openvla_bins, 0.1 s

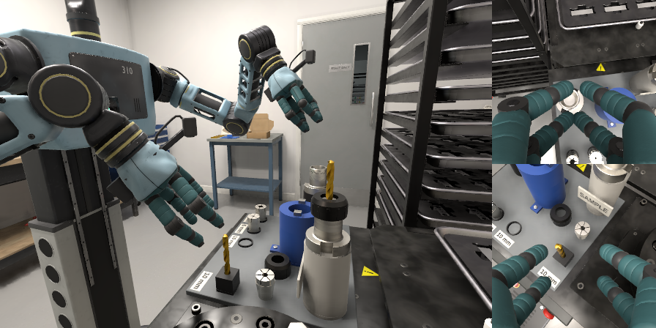R -67 81 363, 60 71 37, 31 22 -92, 49, tips 19 -33 131, 19 33 131, -19 33 131, -19 -33 131. L 146 -97 552, 55 83 -9, -48 23 -85, 5, tips 18 13 131, 19 -8 130, -19 -7 132, -19 7 132. Base. Camera 325, -4 -97 -24

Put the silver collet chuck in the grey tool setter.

128 128 128 128 128 128 113 128 128 128 128 128 128 128 128 128 128 128 128 128 128 128 128 128 128 0 128 128 128 128 130 129 128 128 128 128 128 128 128 128 128
